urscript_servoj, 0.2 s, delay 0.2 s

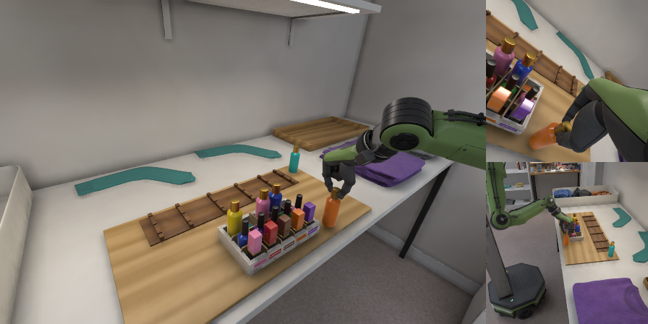R joints -16 32 120 -77 42, 380 -349 122, -7 -12 -99, 88 -48 0, 6, tips 15 31 124, 16 60 126, 7 43 69, -10 40 61. Torso joints 820. Base. Camera 306 155 418, 51 -74 -45, -81 -58 3
servoj([-0.2870, 0.5540, 2.0901, -1.3457, 0.7382])
rq_move(239)
set_thumb([0.015, 0.031, 0.124])
set_index([0.016, 0.060, 0.126])
set_middle([0.007, 0.043, 0.069])
set_ring([-0.010, 0.040, 0.061])
set_torso([0.820])
set_base([0.000, 0.000, 0.0000])

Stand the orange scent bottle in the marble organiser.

servoj([-0.0709, 0.5250, 2.0579, -1.4983, 0.6282])
rq_move(255)
set_thumb([0.017, 0.047, 0.119])
set_index([0.018, 0.043, 0.120])
set_middle([0.007, 0.043, 0.065])
set_ring([-0.010, 0.041, 0.058])
set_base([0.000, 0.000, -0.0001])
